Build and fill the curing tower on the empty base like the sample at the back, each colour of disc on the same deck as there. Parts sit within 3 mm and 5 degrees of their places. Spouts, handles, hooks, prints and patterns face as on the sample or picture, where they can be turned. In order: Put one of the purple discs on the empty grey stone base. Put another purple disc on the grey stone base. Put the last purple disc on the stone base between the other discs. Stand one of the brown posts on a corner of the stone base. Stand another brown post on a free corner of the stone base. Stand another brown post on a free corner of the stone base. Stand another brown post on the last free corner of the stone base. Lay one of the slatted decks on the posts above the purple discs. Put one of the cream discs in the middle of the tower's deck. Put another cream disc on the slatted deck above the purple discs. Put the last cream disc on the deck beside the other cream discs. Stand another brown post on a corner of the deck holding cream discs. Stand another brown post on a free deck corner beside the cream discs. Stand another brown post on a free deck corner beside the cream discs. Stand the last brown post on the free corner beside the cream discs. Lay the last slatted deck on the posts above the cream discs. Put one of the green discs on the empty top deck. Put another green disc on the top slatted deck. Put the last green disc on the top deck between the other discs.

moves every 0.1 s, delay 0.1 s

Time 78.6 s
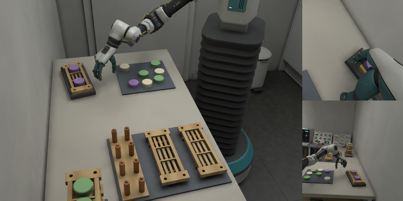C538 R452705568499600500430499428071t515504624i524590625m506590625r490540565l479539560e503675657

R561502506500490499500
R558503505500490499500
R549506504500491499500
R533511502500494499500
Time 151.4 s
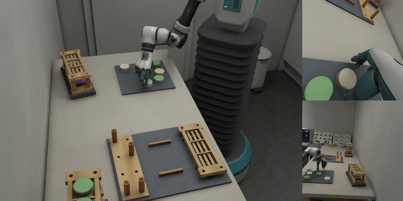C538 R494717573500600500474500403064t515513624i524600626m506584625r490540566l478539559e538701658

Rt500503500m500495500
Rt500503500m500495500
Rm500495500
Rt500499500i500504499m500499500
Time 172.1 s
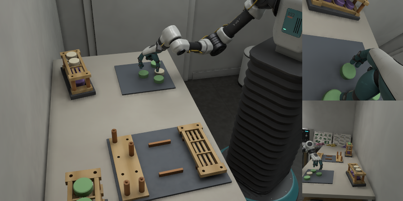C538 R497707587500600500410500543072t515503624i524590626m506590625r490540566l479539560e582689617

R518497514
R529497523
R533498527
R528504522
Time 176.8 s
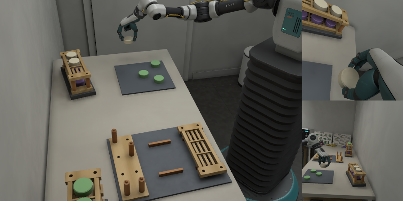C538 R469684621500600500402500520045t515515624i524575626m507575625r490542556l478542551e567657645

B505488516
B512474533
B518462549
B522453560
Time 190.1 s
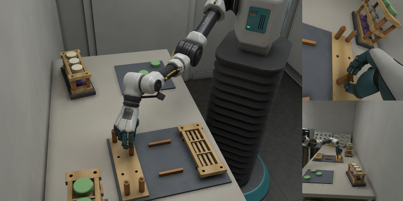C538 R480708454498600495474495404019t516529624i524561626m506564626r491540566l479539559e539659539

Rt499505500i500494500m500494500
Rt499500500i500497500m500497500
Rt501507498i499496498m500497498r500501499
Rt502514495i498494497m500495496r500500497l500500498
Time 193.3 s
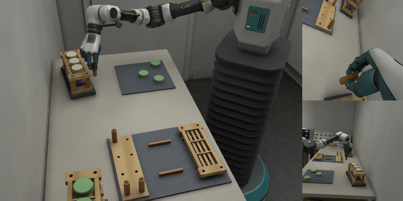C538 R433678548494600497486496401011t515533624i524556625m505560625r490542556l478542551e502649615

R478499523501499501500
R490507513
R499508505
hold
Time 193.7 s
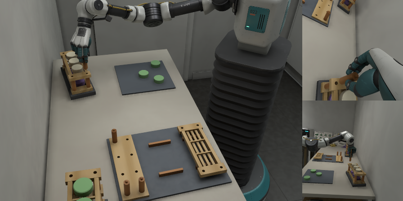C538 R425679557493600497487496401011t515533624i524556625m505560625r490542556l478542551e501648611

hold
hold
hold
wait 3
R504504501499500500500
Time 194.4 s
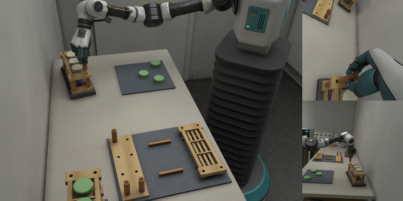C538 R425679557493600497487497401011t515533624i524556625m505560625r490542556l478542551e501648611

R506509501498500499500
R505511501
R503508501
R502506501
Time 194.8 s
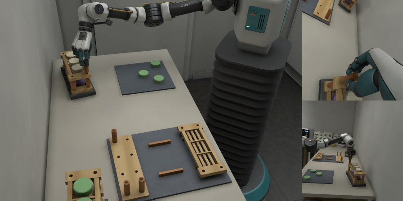C538 R425683557494600496487495401011t515533624i524556625m505560625r490542556l478542551e502649613

R502506500
R502503500
hold
hold
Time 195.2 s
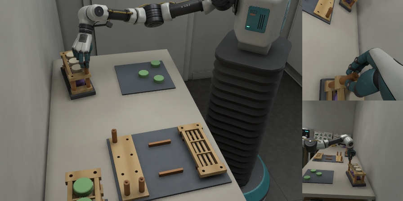C538 R425685557494600496487495401011t515533624i524556625m505560625r490542556l478542551e502649613

hold
R502499500t500508498i499496499m500495498
R502498500t500499500i500499500m500499500
Rt500498500i500502500m500502500
R502497500t500496500i500504500m500504500
R502489501t500490500i500513500m500511500r500499502l500499501
R503479500t500488500i500517500m501513500r500499506l501498505
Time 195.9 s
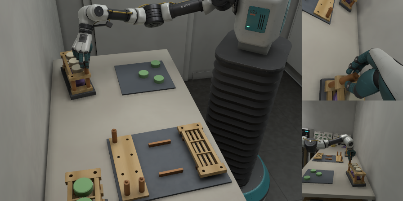C538 R425684557494600496487495401022t515527624i524562625m505565625r490542556l478541551e502649613

R505470496t500493500i500512500m501508500r500499505l500499504
R508467489500502500500l501498504
R513474475500504500500r500500502l500499504
R519485461499506499500r500500502l501499504
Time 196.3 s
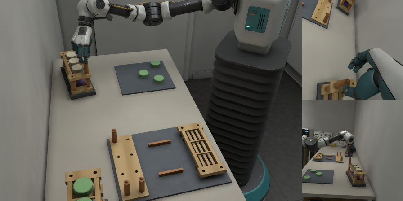C538 R427673553494600496485495401039t515520624i524573625m506573625r490541562l478539556e501647612

R524499451499508499500r500500502l500501503
R525506447499509499500r500500502l501500502
R526512446500509499500r500500502
R526512445500508499500r500500502
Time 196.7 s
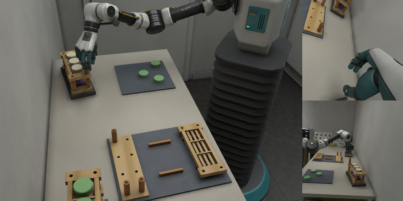C538 R436675533495600496473494404039t515520624i524573625m506573625r490541564l479539560e504657601

R526513446500508500500
R526513446499508500500
R525514447499509500500
R525513447499509499500
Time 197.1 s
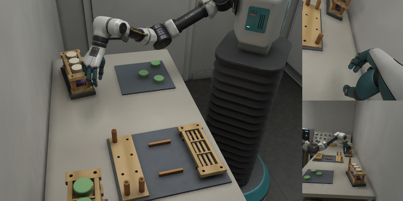C538 R446681512495600496463494407039t515520624i524573625m506573625r490541566l479539560e512666583

R525513447500509499500
R525512447500508500500
R525513447500508500500
R525513447499509500500
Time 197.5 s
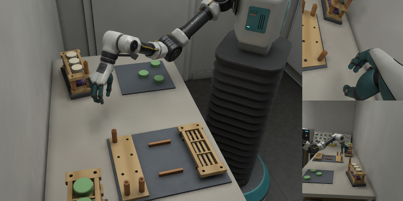C538 R455687491496600496452495412039t515520624i524573625m506573625r490541566l479539560e523669563

R525514449499509499500
R523514454500508500500
R517515467500505500500
R510515481
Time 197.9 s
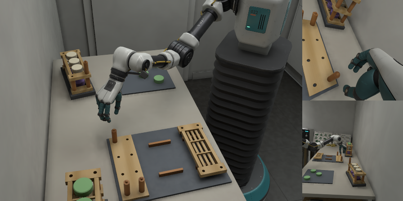C538 R463693472497600496444495418039t515520624i524573625m506573625r490541566l479539560e532666549

R504511494
hold
hold
hold
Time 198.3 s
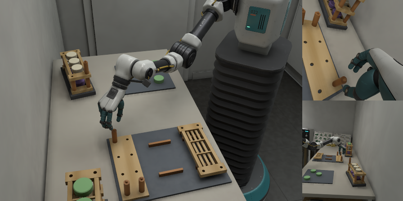C538 R464696471497600496443495418039t515520624i524573625m506573625r490541566l479539560e533666548

hold
R500507500500501500500t500504500i500495500m500495500
R499515500
R500521500t500504500i500495500m500495500
R501520500t500504500i500495500m500495500
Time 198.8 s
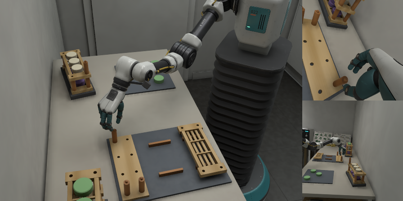C538 R463701471497600496442495418031t515523624i524569625m506569625r490541566l479539560e534667548

R502520501i500495500m500495500
R502517501t500503500i500495500m500495500
R502511501t500504500i500495500m500495500
Rt500504500i500495500m500495500
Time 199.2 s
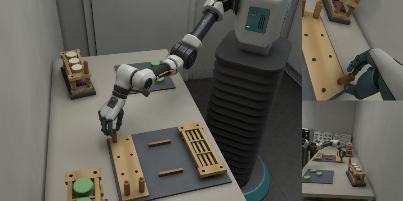C538 R463709471497600496442495418022t515527624i524563625m506563625r490541566l479539560e534668549

Rt500504500i500495500m500495500
Rt500504500i500494500m500495500
Rt500499500i500496500m500499500
Rt501506498i499497498m500497498l500500499
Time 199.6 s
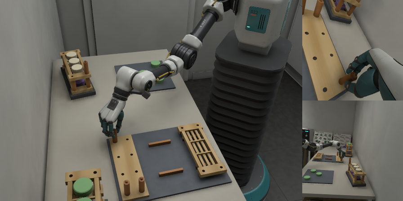C538 R463709471497600496442495418014t515529625i524558626m506558626r490541566l479539560e535668549

Rt501514496i498496498m500495497r500500497l500500498
Rt502517495i499495497m500494497l501500497
Rt501512497i499495498m500495498r500500497
Rr500500497l501501497
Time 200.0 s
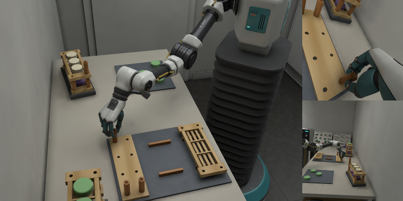C538 R463709471497600496442495418012t515531624i524558625m506558625r490540563l479539557e535668549

hold
R501497501r500500497l500500498
Rr500501497l500500498
hold
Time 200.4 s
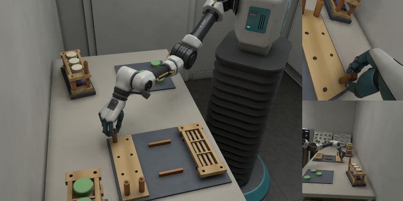C538 R463709471497600496442495418013t515531624i524558625m506558625r490540560l479539555e534668549

Rr500501497l500501498
hold
hold
R501491501r500501499l500501499
R500484502
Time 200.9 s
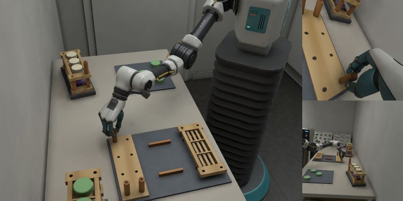C538 R463709471497600496442495418013t515531624i524558625m506558625r490541557l479540552e534668549

R494478511500501501500
R487478521500503500500
R478479535500505500500
R472480543500506500500
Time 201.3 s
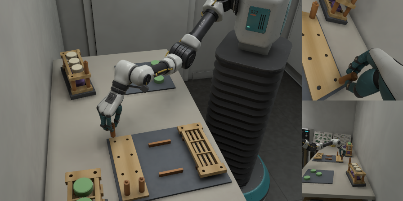C538 R459702476497600496440495420013t515531624i524558625m506558625r490542556l478541552e531669553

R469481548501507500500
R469480548501507500500
R469481548501507500500
R469481548501507500500
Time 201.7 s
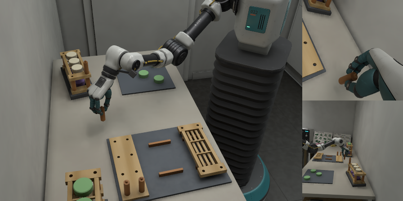C538 R447695494496600497433495425013t515531624i524558625m506558625r490542556l478541552e522670565

R469481548501507500500
R469481548501506501500
R469481548501506501500
R469481548501507500500
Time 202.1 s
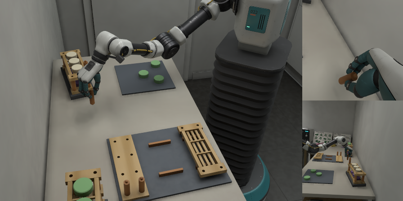C538 R434689512495600498427496432013t515531624i524558625m506558625r490542556l478541552e514666576

R469481548500507500500
R469481548500507500500
R469481548501507501500
R470481547501507501500
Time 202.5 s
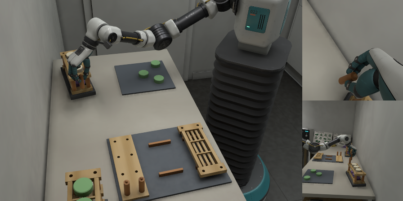C538 R421682531496600499421496439013t515531624i524558625m506558625r490542556l478541552e507660586

R471483545501506501500
R475487540501505500500
R483496528500504500500
R492504516t500512496m499494497r499501499l500501499
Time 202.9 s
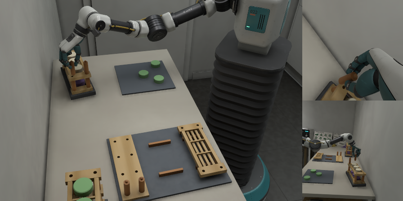C538 R410677547496600501417497445013t515531624i524558625m506558625r490542556l478541552e503652590

R499507506
hold
hold
hold
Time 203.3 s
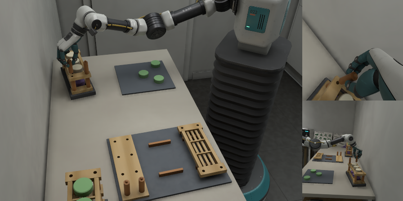C538 R408679550495600501416496446012t515531624i524558625m506558625r490543556l478542551e503653591

hold
Rt501513496
hold
Rt501514496i499494498m500493497
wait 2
R504503501499500500500t501515496
R505508502498500501500
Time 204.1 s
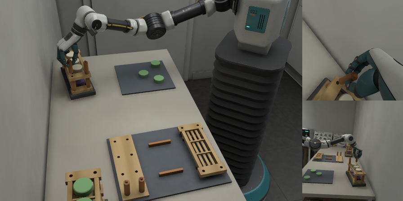C538 R409680550495600500416496446012t515531624i524558625m506558625r490543556l478542551e503653591

R505510502i499493498
R503507502t501515495m500492497
R502505500
R502506500
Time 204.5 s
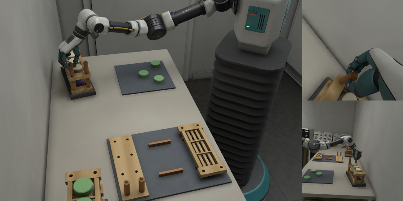C538 R409684550494600499416495446012t515532624i524558625m506559625r490543556l478542551e504656594

hold
hold
hold
Rt500511497i498495498m500493497
R502497501t500504499i499498499m500498499
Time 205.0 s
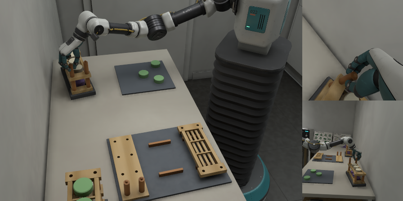C538 R409685550495600499416495446012t515532624i524558625m506559625r489543556l478542551e504656594

Rt500499500i500501500m500501500
R503495500t500497500i501503500m500503500
R503489500t500495500i501505500m500505500
R503480500t500487500i501516500m500515500r500498504l501498503
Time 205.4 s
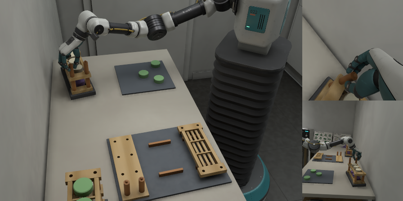C538 R409684550495600499416495446019t515528624i525561625m506562626r489543556l478542551e504656594

R506469499499500500500t500491500i499513500m500512500r500499504l501497505
R511464496499499499500t500496500i499508500r500498507l500499503
R515467494499497499500l500499505
R516475493499497500500r500500504
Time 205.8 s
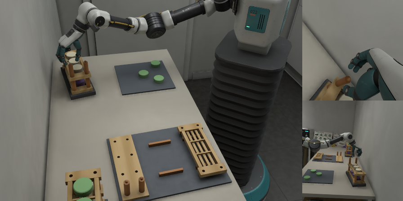C538 R412672548495600498417495445039t515520624i524573625m506574626r490541562l478540555e503653594

R512486495499498500500r500500502l501499504
Rr500500502l501500502
hold
Rr500500502
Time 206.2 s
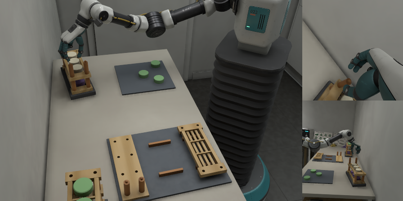C538 R415669547495600497418494443038t515521624i524573625m506574626r490541565l479539559e503653595

hold
B502501503
B506505513
B512510528
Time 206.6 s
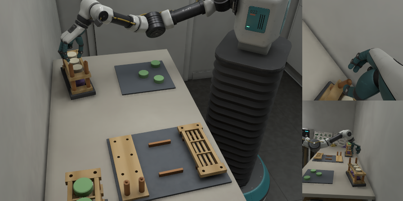C538 R415669544496600496418494442038t515521624i524573625m506574626r490541566l479539559e503653593

B518516543
B524521555
B528525564
B531528572
